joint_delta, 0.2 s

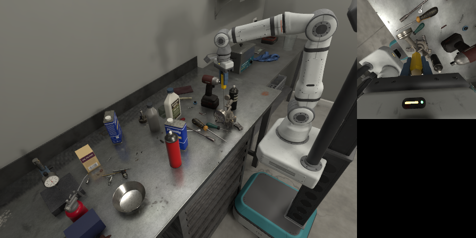R joints -19 0 105 1 79 134, 429 131 311, -7 -1 -100, 91 -42 -6, 25. Torso joints 526. Base. Camera -59 950 853, 56 -53 -64, -74 -67 -10

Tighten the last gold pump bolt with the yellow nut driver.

R503498493504508561490
